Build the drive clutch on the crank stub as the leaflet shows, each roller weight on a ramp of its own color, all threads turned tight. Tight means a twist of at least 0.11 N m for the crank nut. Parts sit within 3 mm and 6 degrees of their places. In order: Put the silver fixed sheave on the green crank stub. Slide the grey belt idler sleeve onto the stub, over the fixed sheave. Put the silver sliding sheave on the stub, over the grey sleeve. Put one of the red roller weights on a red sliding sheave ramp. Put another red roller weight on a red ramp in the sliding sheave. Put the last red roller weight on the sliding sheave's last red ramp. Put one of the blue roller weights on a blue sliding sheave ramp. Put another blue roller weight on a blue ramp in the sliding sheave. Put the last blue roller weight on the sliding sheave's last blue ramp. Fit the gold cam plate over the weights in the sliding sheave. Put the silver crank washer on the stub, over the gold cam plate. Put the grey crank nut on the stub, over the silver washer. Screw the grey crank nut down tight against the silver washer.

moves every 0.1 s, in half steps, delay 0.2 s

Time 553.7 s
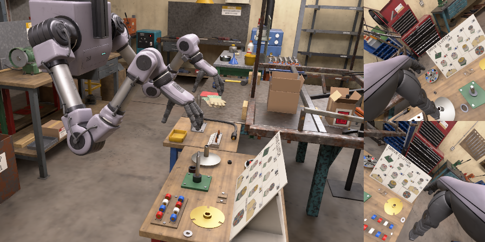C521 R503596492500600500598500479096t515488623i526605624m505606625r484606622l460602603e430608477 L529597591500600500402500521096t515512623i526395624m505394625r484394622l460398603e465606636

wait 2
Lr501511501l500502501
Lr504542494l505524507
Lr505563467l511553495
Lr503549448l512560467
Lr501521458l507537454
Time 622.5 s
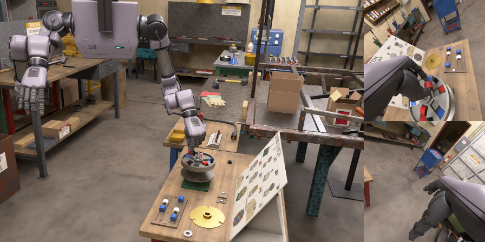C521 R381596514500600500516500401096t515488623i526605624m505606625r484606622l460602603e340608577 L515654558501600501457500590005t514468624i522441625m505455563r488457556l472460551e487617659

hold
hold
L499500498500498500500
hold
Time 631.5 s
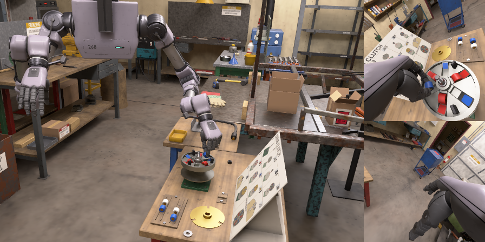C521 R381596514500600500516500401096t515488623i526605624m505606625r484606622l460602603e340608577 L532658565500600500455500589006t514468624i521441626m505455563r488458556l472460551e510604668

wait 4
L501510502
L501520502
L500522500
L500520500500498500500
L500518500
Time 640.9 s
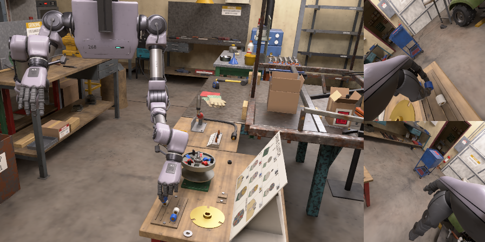C521 R381596514500600500516500401096t515488623i526605624m505606625r484606622l460602603e340608577 L491676507500600499527501596005t514468624i522440626m505456563r488458556l473461552e473614605

L557432587501566502500
L557440587501568502500
L558442589501574502500
L558444586501576502500
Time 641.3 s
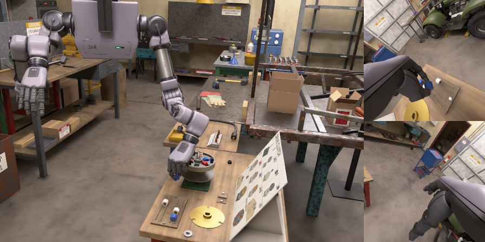C521 R381596514500600500516500401096t515488623i526605624m505606625r484606622l460602603e340608577 L502661524501600499566500575005t514468624i522440626m505455563r488457556l472460551e490615615

L557446584504576502500
L555456581504572502500
L546474570501566502500
L536504553501556502500
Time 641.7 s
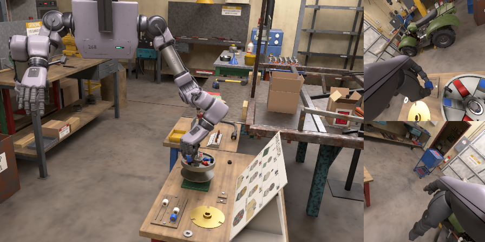C521 R381596514500600500516500401096t515488623i526605624m505606625r484606622l460602603e339608577 L513650541501600500595499532005t514468624i522440625m505455563r488457556l472460551e511608622

L526532538503546501500
L514550519503528501500
L505550511t504488497
L500532504500504500500
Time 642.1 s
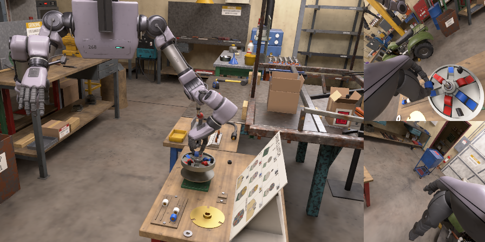C521 R381596514500600500516500401096t515488623i526605624m505606625r484606622l460602603e340608577 L520652551500600500600500497005t514468624i522440625m505455563r488457556l472460551e517604622

L501512502
hold
hold
hold
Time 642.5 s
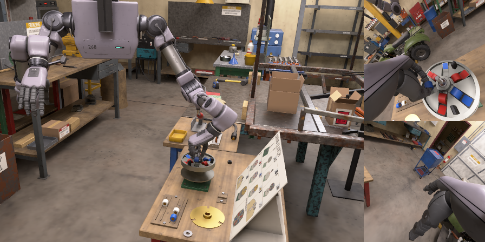C521 R381596514500600500516500401096t515488623i526605624m505606625r484606622l460602603e340608577 L521658552500600500600500493005t515468625i522440626m505455563r488457556l472460551e514606620

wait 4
L502510499
L502518499
L501522497500502500500
L502520499
L500518500
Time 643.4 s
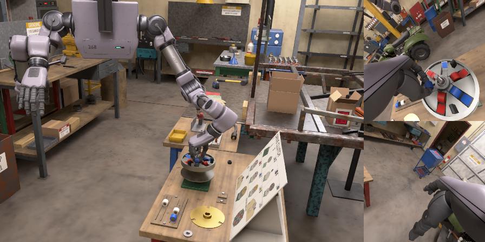C521 R381596514500600500516500401096t515488623i526605624m505606625r484606622l460602603e340608577 L521660552500600500600500494005t515468625i522440626m505455563r488457556l472460551e513606620

L498516501t502491497i499509497
L500510500t501497499i500503499
L500504500t500501500i500499500
hold
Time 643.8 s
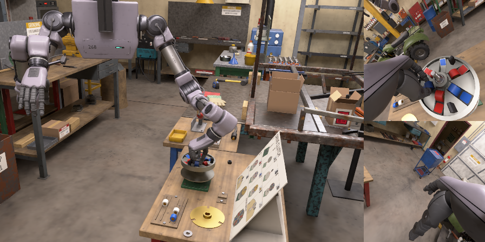C521 R381596514500600500516500401096t515488623i526605624m505606625r484606622l460602603e340608577 L521664552500600500600500493005t515468625i522440626m505455563r488457556l472460551e512606618

Lt500501500i500499500
hold
Lt500503500i500497500
Lt500504500i500496500
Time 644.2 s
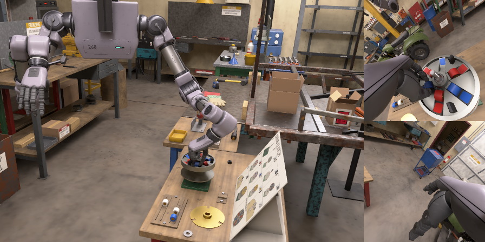C521 R381596514500600500516500401096t515488623i526605624m505606625r484606622l460602603e340608577 L521664552500600500600500493008t515470625i522439626m505455563r488457556l472460551e512607618

hold
Lt500501500i500499500m500500501
hold
hold
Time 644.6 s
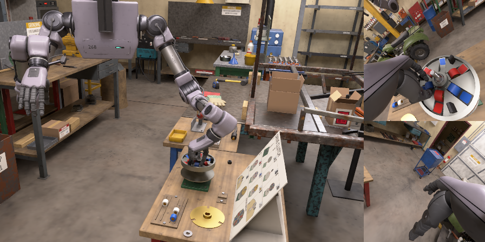C521 R381596514500600500516500401096t515488623i526605624m505606625r484606622l460602603e340608577 L521664552500600500600500493013t514473625i522435626m505455563r488457556l472460551e512607618

L500486500i500499500m500501504r500501504l500501503
L500468500m500501507r500501505l501502505
L500448496500496500500m500501507r500501506l501502506
L497442488500488500500m500500506r500501505l500501505
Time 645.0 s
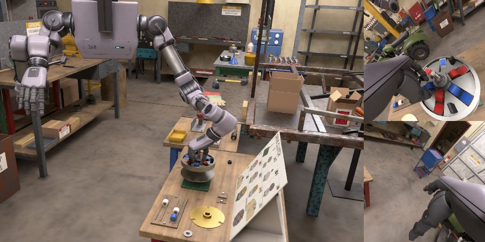C521 R381596514500600500516500401096t515488623i526605624m505606625r484606622l460602603e340608577 L521662552500600500600500493013t514473625i522435626m505456566r488458558l473461553e512606618

L493450474500474500500r500501505
L485470457500458500500m500500502
L476496435501442502500m500500501l500500501
L470520418500432500500
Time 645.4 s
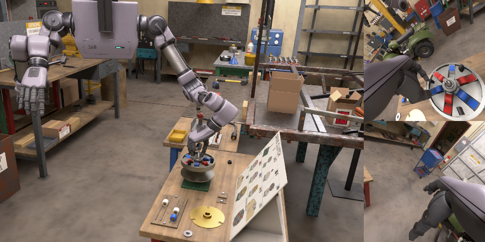C521 R381596514500600500516500401096t515488623i526605624m505606625r484606622l460602603e340608577 L520652548501600500600499506013t514473625i522434626m505457573r489460565l473462559e516604621

L466540404498428501500
L466552404498428501500
L467556402499428498500
L467558405499428498500
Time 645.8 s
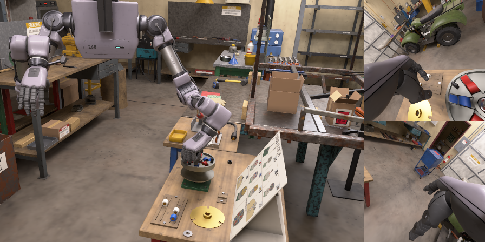C521 R381596514500600500516500401096t515488623i526605624m505606625r484606622l460602603e340608577 L514657531499600501586500551013t514473625i522434626m505457574r489460566l473462559e509608616

L464560400499426498500
L465562402498428497500
L466560401498436497500
L468556407498446497500
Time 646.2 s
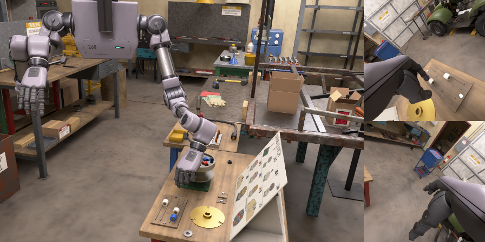C521 R381596514500600500516500401096t515488623i526605624m505606625r484606622l460602603e340608577 L507669511499600501550500587013t514473625i522434626m505457574r489460566l473462559e493611606

L473546423498462497500
L478532445498478497500
L490518473499490498500
hold
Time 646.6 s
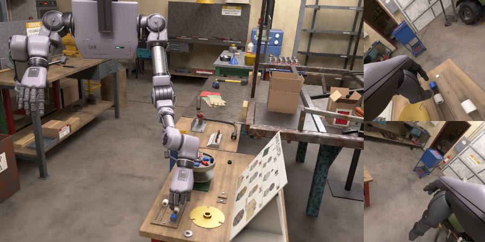C521 R381596514500600500516500401096t515488623i526605624m505606625r484606622l460602603e340608577 L501679494499600500518500598013t514473625i522434626m505457574r489460566l473462559e481605590

L500502500
hold
hold
hold
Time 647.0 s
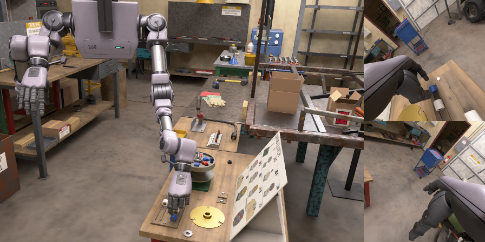C521 R381596514500600500516500401096t515488623i526605624m505606625r484606622l460602603e340608577 L500680492499600500515500599013t514473625i522434626m505457574r489460566l473462559e479602585

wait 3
L501508502
L504516502501502497500
L504524502
L500526500500502500500t501497500i500502500
